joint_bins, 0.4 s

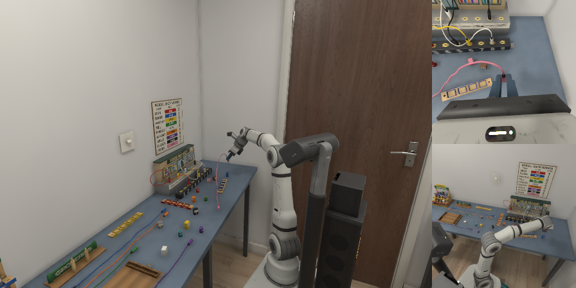R joints 37 7 86 24 59 -59, 558 -279 147, 59 -1 -81, 20 -97 16, 10. Torso joints 148. Base. Camera -205 836 622, 59 -76 -27, -79 -61 -1

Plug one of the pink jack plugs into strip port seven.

112 150 100 160 111 119 1 128 128 128 128
